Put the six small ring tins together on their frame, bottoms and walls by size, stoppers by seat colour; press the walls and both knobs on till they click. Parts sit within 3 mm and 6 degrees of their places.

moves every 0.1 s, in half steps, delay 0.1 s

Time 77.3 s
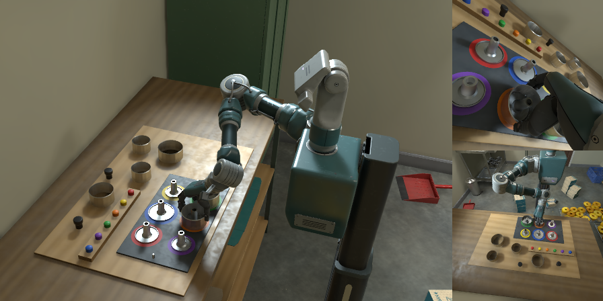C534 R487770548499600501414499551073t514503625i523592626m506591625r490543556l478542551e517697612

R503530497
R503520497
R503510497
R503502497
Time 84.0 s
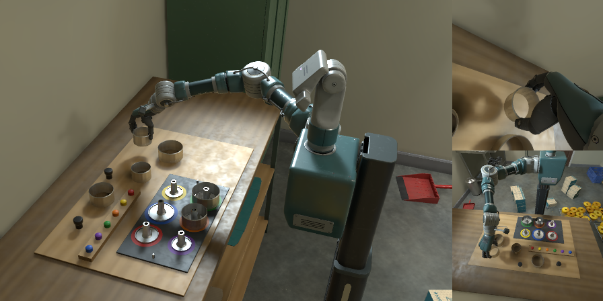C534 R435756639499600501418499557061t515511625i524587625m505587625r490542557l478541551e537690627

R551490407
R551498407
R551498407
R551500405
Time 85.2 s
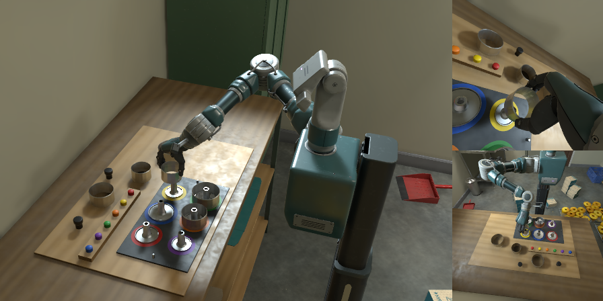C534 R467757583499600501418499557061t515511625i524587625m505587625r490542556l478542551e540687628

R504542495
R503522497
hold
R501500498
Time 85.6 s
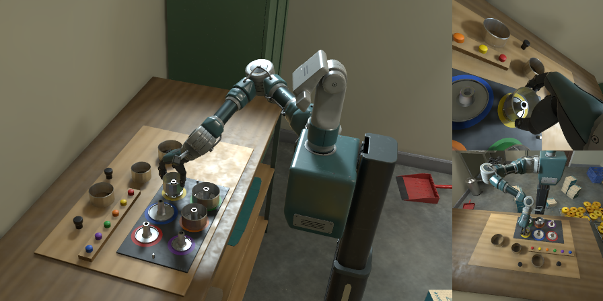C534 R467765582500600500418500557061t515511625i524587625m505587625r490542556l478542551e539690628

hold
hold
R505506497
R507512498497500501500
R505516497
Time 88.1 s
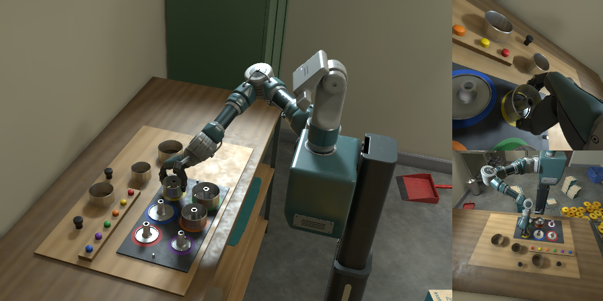C534 R467771582499600499418500557060t512510624i525586625m504584624r490542556l478542551e539693628

R503508497
hold
hold
R500504494t504536492i498483498m501484497
R500506494t501500500i500500501m500499500
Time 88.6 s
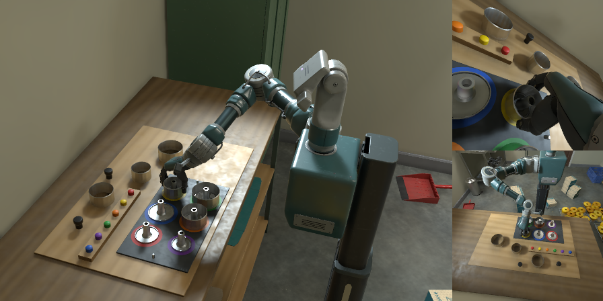C534 R468772583499600499418499557060t511510624i525586625m504584624r490542556l478542551e538694628

Rt500499500i500501500m500501500
R502506494t501499500i500502500m500501500
Rt501499500i500502500m500501500
Rt501499500i500502500m500502500
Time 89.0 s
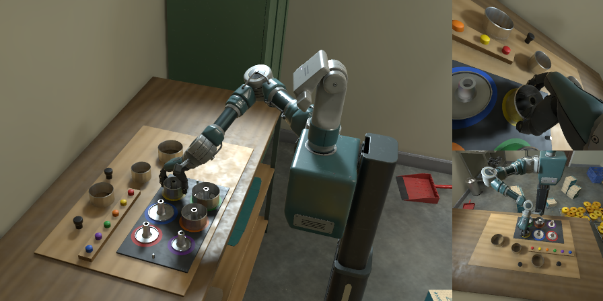C534 R467773583499600499418500557066t510507624i525588625m504587624r490542556l478542551e538695628

Rt503493500i499507500m501508501r500500503l500498503
R503496497t503489500i499512500m502515501r500499504
R501486498t503489500i499513499m502516500r500498508l501498506e502486501
R501476498t502494500i499507499m501508500l501500504
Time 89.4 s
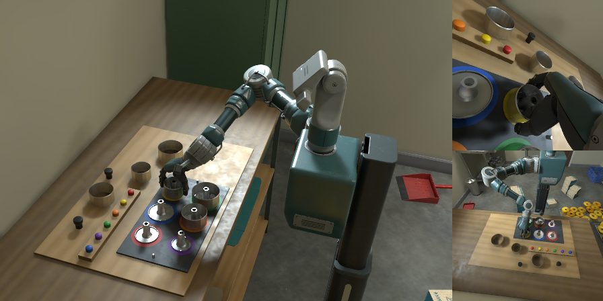C534 R468773582499600499418500557086t513498624i525600626m505599626r490541559l478540553e538694628

R501464496t501499500i499501500m501500500l501500502
R503456499i500498500m500496500r500500502l500500502
R501456498i500496500m500495500r500500502
R501464498i500496500m500496500l500500502
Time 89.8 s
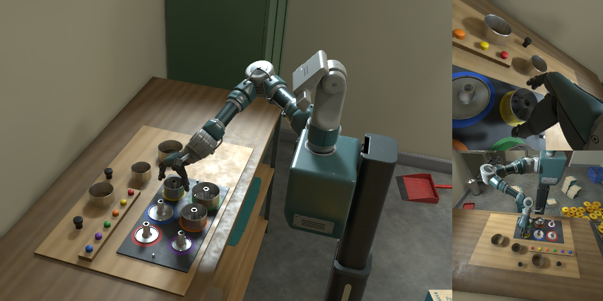C534 R468766582499600499418500557092t515495624i524603625m506602625r490540565l479540557e539691628

R501480498i500497500
hold
Rl500499501
hold
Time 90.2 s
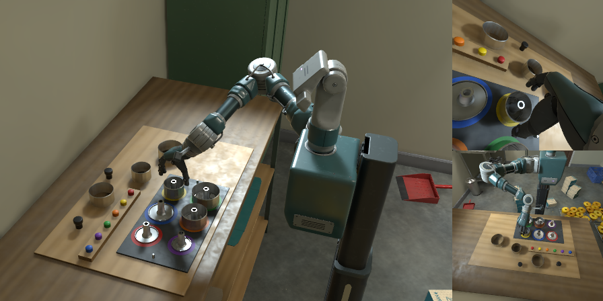C534 R468762582499600499418500557088t515495624i524598625m506598625r490540566l478540559e540688629

Rt500504500i500497500m500497500
Rt500510500i500491500m500492500
Rt500513500i500488500m500488500
Rt500513500i500488500m500488500
Rt500506500i500497500m500497500l501500500
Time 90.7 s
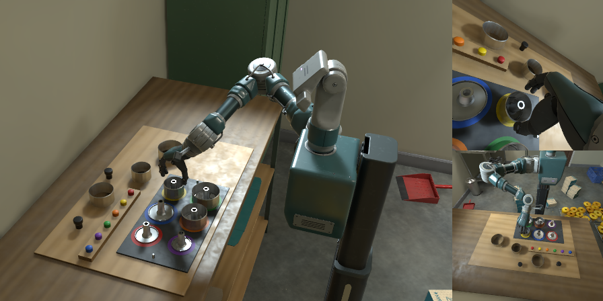C534 R468762582499600499418500557066t515506624i524587625m506588625r490540566l478539560e540688629

Rt502526497i499488499m500488498r500500498l501501498
Rt500503500i500496500m500496500r500501500l501500500
Rt501519497i499488499m500488498r500500499l500500499
Rt499490501i500503500m500502501r500500501l500500501
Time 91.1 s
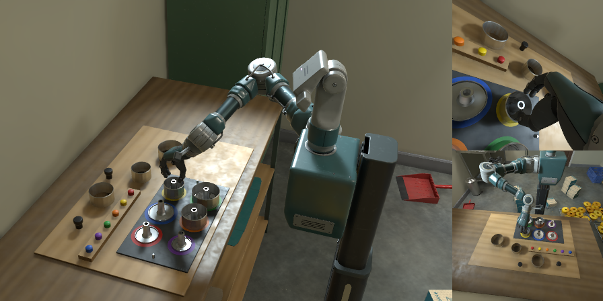C534 R468762582499600499418500557042t516521624i523578625m506579625r490540565l479539559e540688629

hold
hold
hold
hold
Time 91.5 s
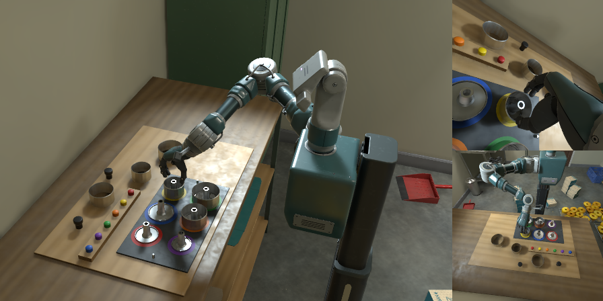C534 R468762582499600499418500557052t515514624i523580625m506580625r490540566l479539559e540688629

hold
R501508496
R502516494503500499500
R502516494
R501514496
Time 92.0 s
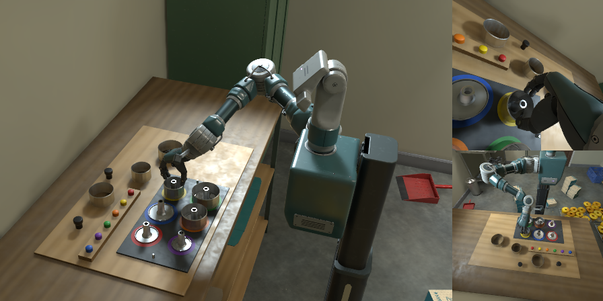C534 R468764582500600500418500557052t515514624i523581625m506580625r490540566l479539560e539689628

R501516498
R503524497
R503530497
R505534497t501500500i501500501
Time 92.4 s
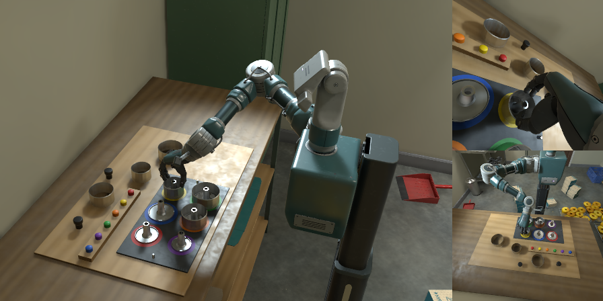C534 R467765582498600501418498557052t514513624i523580625m506580624r490540566l479539560e539690628

Ri501501501
R505532497m501502502
R505522497m501502502
R505508497m501503502
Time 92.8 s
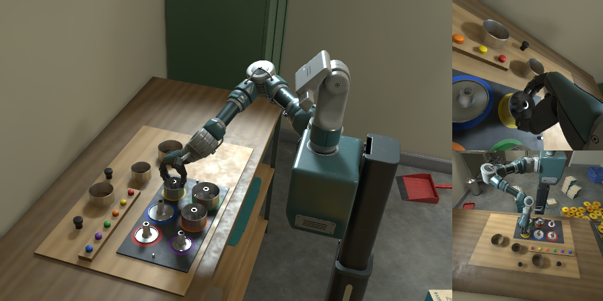C534 R467765582497600501418497557052t514512624i523579625m506579625r490540566l479539560e539691628

R503492499i501502501
R503480497t501501500i501502501
R503478497
Ri500499499m500499499
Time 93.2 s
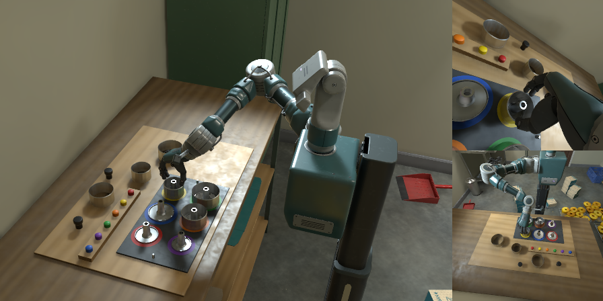C534 R467763582500600500418500557054t515513624i524582626m507582626r490540566l479539560e539690628

Rt499500500i499499499
hold
R500498500t500497500i500503500m500503500
R498492514t500492500i500508500m500508500
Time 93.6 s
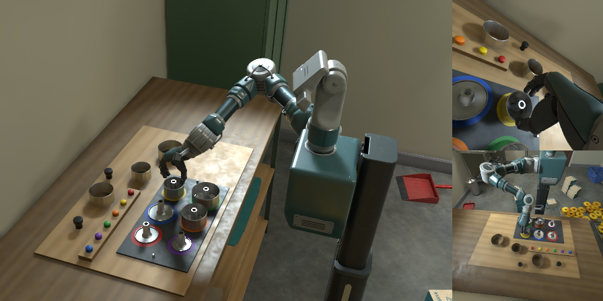C534 R467762582500600500418500557053t515513624i524581625m507581625r490540566l479539560e539689628

R495486534t500486500i500513500m500513500
R493488561502502501500t500483500i500516500m500516500e537492516
R492492579500504500500t500484499i500515500m500515500
R488494589500504500500
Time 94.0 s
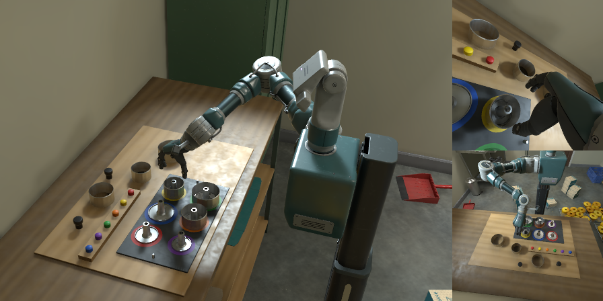C534 R466760592500600501418500558085t515497624i524597625m507596626r490540566l479539560e544688631

R487496593499504502500
R487498594t500499500
R489500595502504501500
R489502593
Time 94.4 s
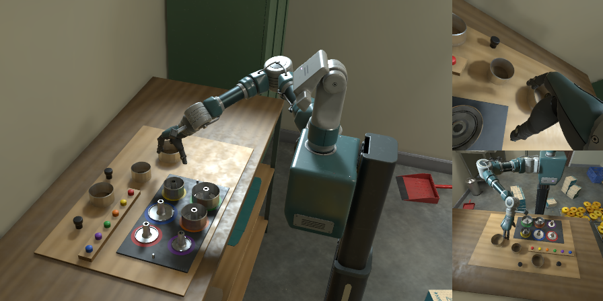C534 R463759613500600500420500560096t515490623i524603625m507603625r490540566l479539560e554689634

R488504589500504500500e517502505
R489506580e508502502
R491510568502502501500e502506501
R496516547502502501500e500508500
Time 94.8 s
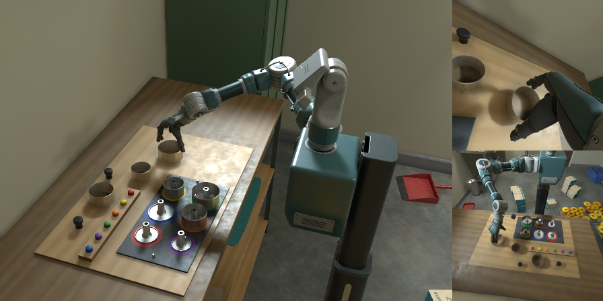C534 R460761632500600500421501561096t515490624i524603625m507603625r490540566l479539560e558689636

R497516528
R498512512
hold
hold
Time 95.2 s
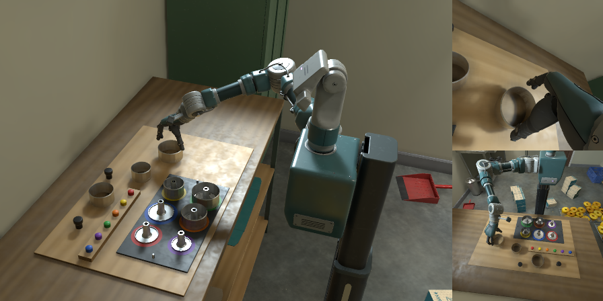C534 R459764638500600500422500562096t515490624i524603625m507603625r490540566l479539560e558691636

hold
R503498497
R503500497t500499500i500502500m500502500
R501502496t500498499i500503499m500503500
R501508496
R501516496
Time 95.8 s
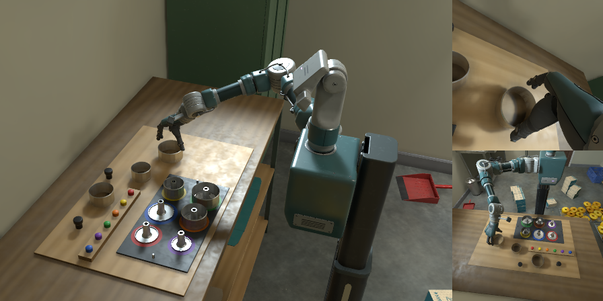C534 R459764638500600500422500562096t515489623i524605625m507605625r490540566l479539560e558691636

R503524499
R503526499
R503522499
R501512496
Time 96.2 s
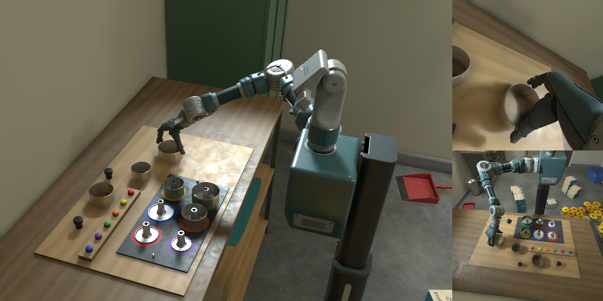C534 R460769638500600500422500562096t515488623i524606624m507606625r490540566l479539560e557693635

hold
hold
hold
hold
R501500498t500506502i500497501m499498500
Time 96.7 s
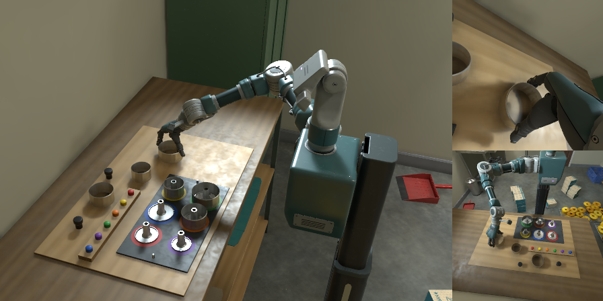C534 R460771638500600500422500562096t515488623i524606624m507606625r490540566l479539560e556693635

R501502498t500512502i500492501m499492500
Ri500489501m500488500
Rt501502501i500500501m500488500
R501502498t501513505i499494502m500495501
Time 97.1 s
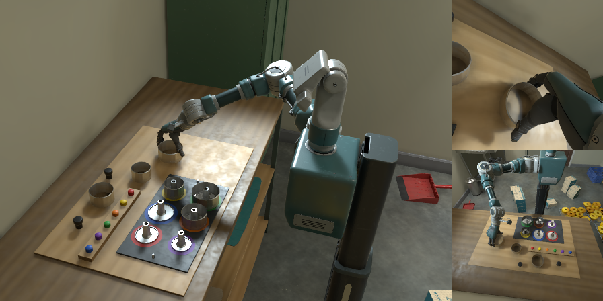C534 R460771638500600500422500562096t514490622i524601625m506600625r490540566l479539560e556693635

Rt501540505i498481503m500483500r500500497l500500498
Rt502565496i498467502m500472497
R503498497t503570490i498462501m500466495r500500497l501500497
R503480497m500465495r500500497
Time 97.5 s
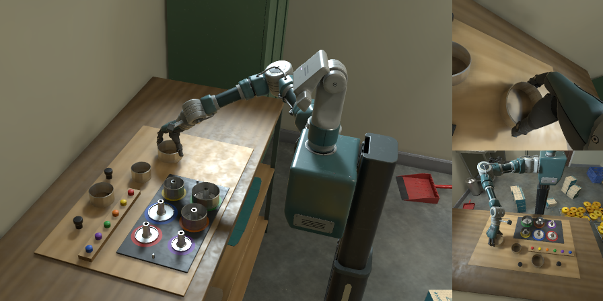C534 R459771638500600500422500562089t514497625i524601625m506600625r490540564l479539558e556693635

R503456490i497461500m500464495r500500497l501501498
R501432469r500500497l500500498
R501424444r500500497l500500498
R499438418e487472494
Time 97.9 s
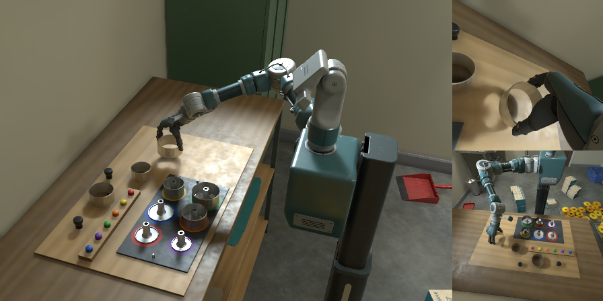C534 R460761634500600500422500562088t514497626i525600625m506600625r490540560l479540555e558691636

R500462401t505565489r500501497l500501498
R501480393
R499490391
R499498391r499501499l500501498
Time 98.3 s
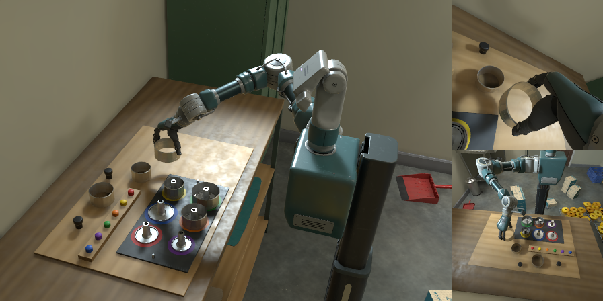C534 R459753613500600500422500562088t514497625i525600625m506600625r490541557l479541553e553686634

R500500389
R500500389e436488469
R501500391r500501499
R501498391
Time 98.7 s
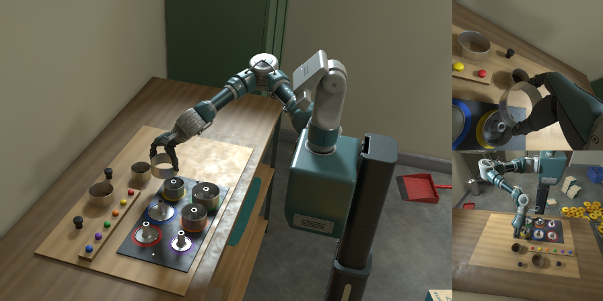C534 R459753589500600500422499562088t514497625i525600625m506600625r490542557l478541551e541684628

R502500389
R500500389
R501506393
R500524416
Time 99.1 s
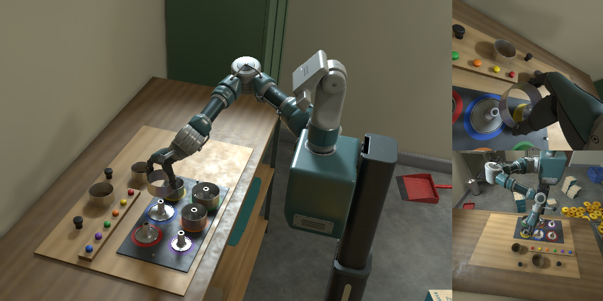C534 R459754566500600500422500562088t514497625i525600625m506600625r490542556l478541551e525683618

R501542446
R502548473t505564490r500501500
R503542490
R501524498
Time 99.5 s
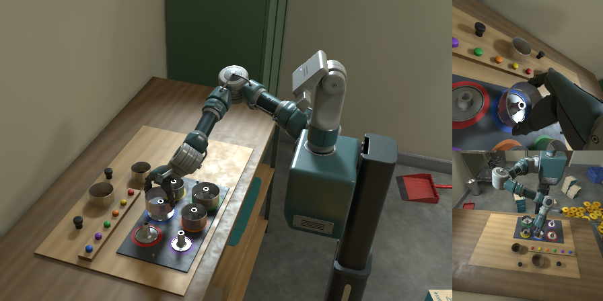C534 R459763556500600500422500562088t514497625i525600625m506599625r490543556l478541551e516688610

Re499496497
hold
hold
R503504497
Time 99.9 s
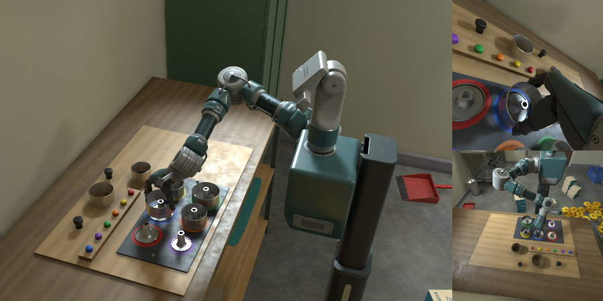C534 R459765556500600500422500562088t514497625i525600625m506599625r490543556l478541551e515688609

R505512497
R505516497502500501500
R503516497
R501514498
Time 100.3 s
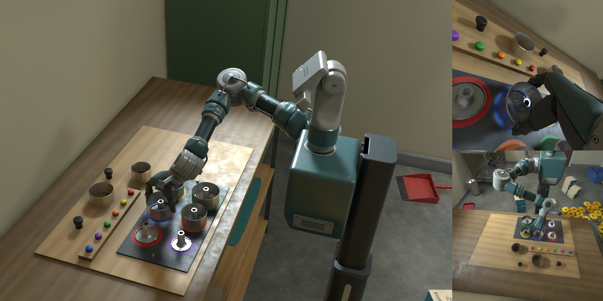C534 R459767556500600501422499562088t514497625i525600625m506599625r490543556l478541551e515690609

R501514498
R501516498
R503520497t506563490i496460500
R503528497
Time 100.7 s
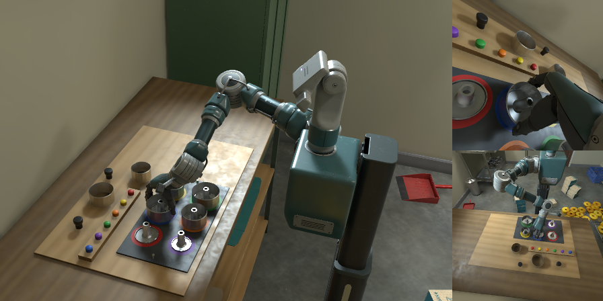C534 R459769556499600501422499562087t514497625i524600625m506599625r490543556l478541551e514691608

R503534499t505567488i497464501m500466496
R503534499
R503530499
R503520499
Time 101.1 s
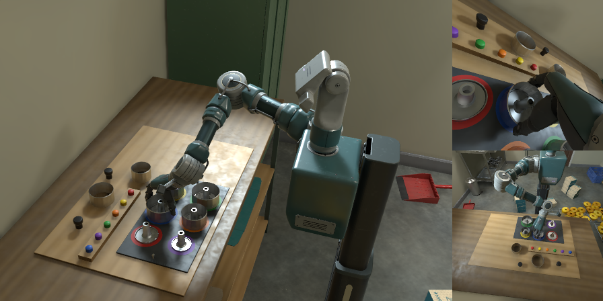C534 R459770556497600501422497562087t512498625i524600625m505599625r490543556l478541551e514692608

R503510499
R503502499
R503494497
R503494497
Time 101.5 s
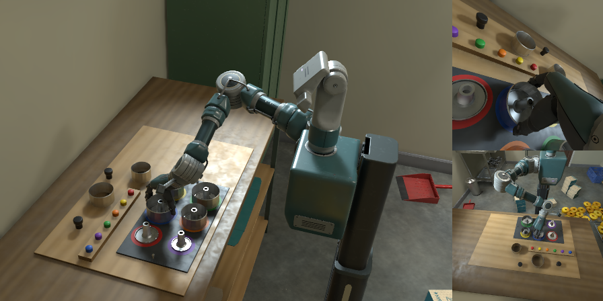C534 R459770556499600502422498562087t513498625i524600625m506599625r490543556l478541551e514692608

R503494497
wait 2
R501496496t502535500i499481502m500482499
R501498496t499500500i500499500m500499500
Rt500499500i500501500m500501500
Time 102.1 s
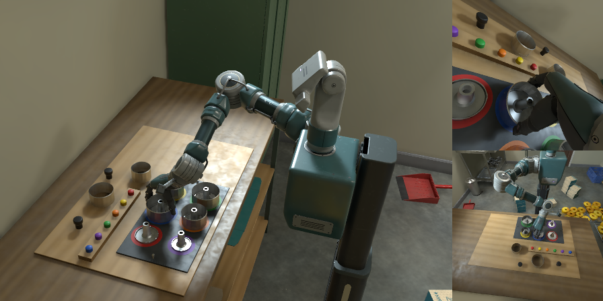C534 R459770556499600502422498562087t513498625i524601625m506600625r490543556l478541551e514691608

Rt500499500m500501500
Rt501500500i500501500m500501500
Rt500501500
R500500500i500499501
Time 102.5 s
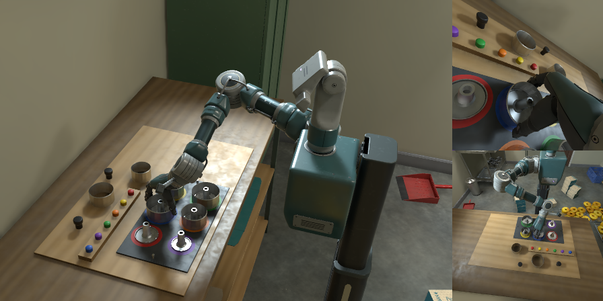C534 R459770556499600501422499562094t513495625i525604624m506603625r490543556l478541551e514691608

R500496500m500500501
R499480502
R498462508i499497501
R485456535500498500500t501501501
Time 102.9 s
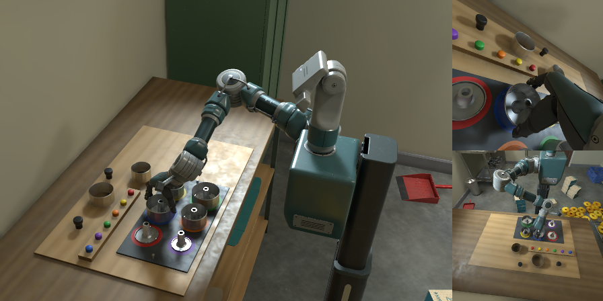C534 R459767556500600501422499562094t513494625i525604625m506603626r490543556l478541551e515690609

R469460564500496500500i499500500
R461472582500494500500t501498500i500501500r500498503l500500503
R459486588500492500500t501497499m500500499r500497504l500499503
R457494589500492500500t501496499r500499505l501498506
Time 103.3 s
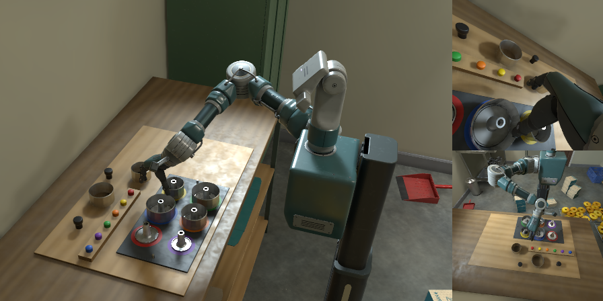C534 R452760571500600501419500559094t513494625i524603625m506603626r490542558l478541552e522686615

R457498589500492500500r500499503l500499503
R457500587499492502500t501498500
R459504588499494502500m501501500r500500502l500500502
R464508579502494501500r500500502
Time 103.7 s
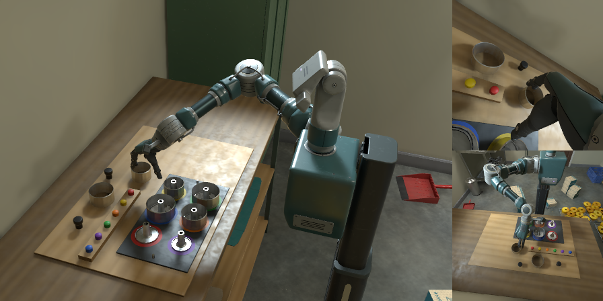C534 R442759590500600500416500554096t515491624i524602626m506603625r490540562l478540556e529687622

R469512566502494501500r500500502
R479516546r500500502l500500502
R489518528499498502500r500500502e496506499
R494512511r500500502l501500501e500502500
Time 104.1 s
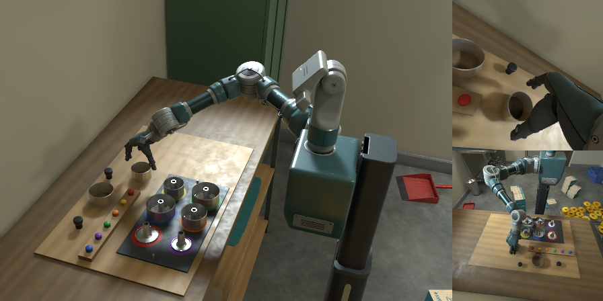C534 R436763604500600500414500551096t515490624i524602626m507604625r490540564l478540559e531690623

R497502501
hold
hold
R503516497t500505501i500499500m500497500l500499500
R503532497t500510501i500494500m500492500
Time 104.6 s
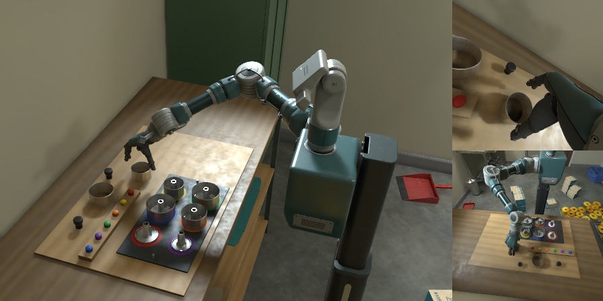C534 R435764605500600500414500551096t515490624i524602626m507604625r490540566l479540559e530690623

R503536497t500513500i500491499m500488500
R501528496t500510500i500493499m500488500
R503516497t500509499i500492499m500488500
Rt500512500i500489500m500488500
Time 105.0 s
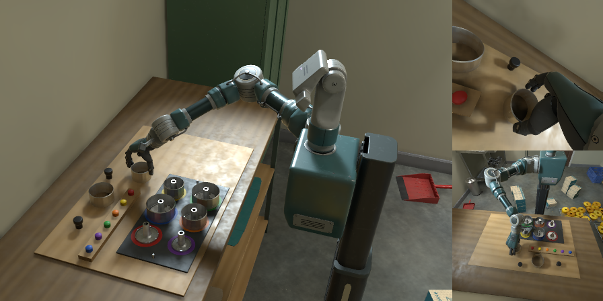C534 R436771605500600500414500551074t515504625i524592625m507592625r490540566l479539559e529693623

Rt500507500i500488500m500488500
Rt500502500i500501500m500499500
Rt501528497i499491500m499490498r500500498l500501499
Rt504552486i498480497m499480494r500500497l501500497
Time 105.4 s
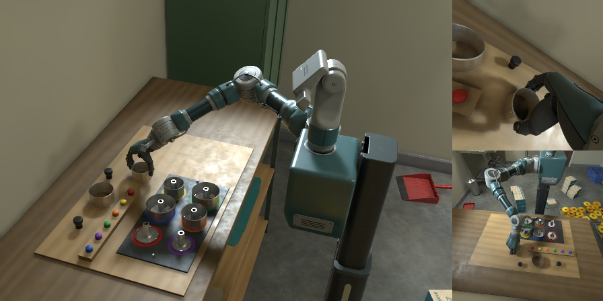C534 R436771605500600500414500551066t515504624i524585625m507585626r490540566l479539559e529694623

Rt507564474i498468494m499468490l501500497
Ri498467494r500500497l501500497
Rt507562473i497465492m499465488r500500497
Rr500500497l500500498
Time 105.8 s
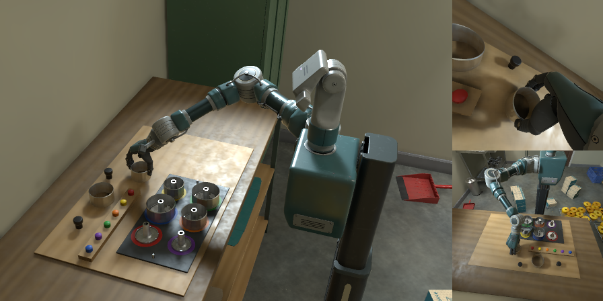C534 R436771605500600500414500551062t515510624i525586625m506587625r490540563l479539556e529694623

Ri497465493r500500497l500500498
R501494496t507563472i498466493m501467489l500500498
R501476496r500501497l500501498
R505452491
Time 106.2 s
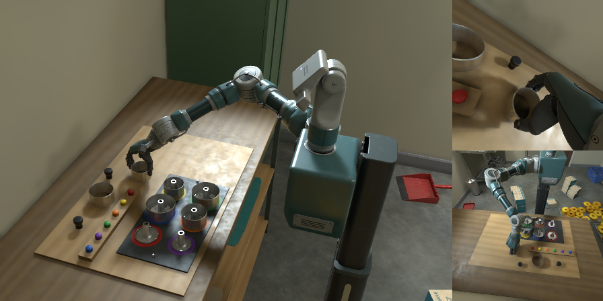C534 R436771605500600500414500551062t515508625i525585625m507585625r491540559l479539553e530693623

R515432471500498500500
R525426447500494500500r499501499l500501499
R536440426500492500500
R545462411501492498500
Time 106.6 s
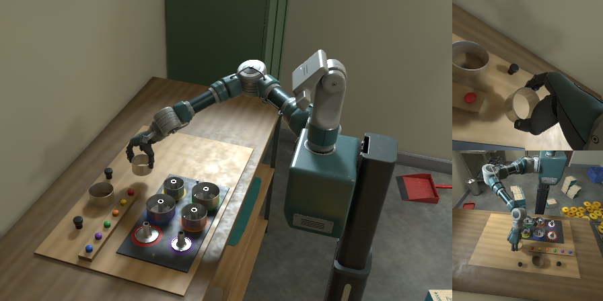C534 R438758599499600500413499549062t515508625i526585625m508585625r490541557l479540552e532687624

R548482402501490498500r500501499l500501499
R549492400500490500500e485486487
R549498400500490500500
R551500401501490498500
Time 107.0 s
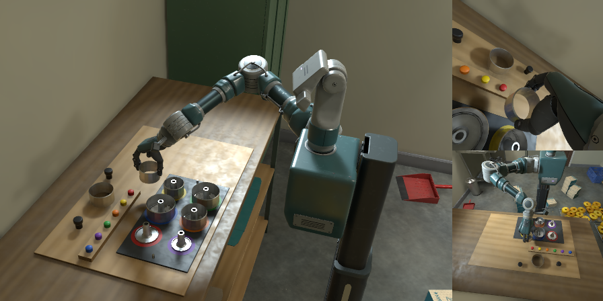C534 R448753579499600500410499543062t515508625i526585625m508585625r490542556l478542551e531683622

R549500398501492498500
R549500398500492500500
R551500401500490500500t509564472i495467493r500501500
R551500401498490499500
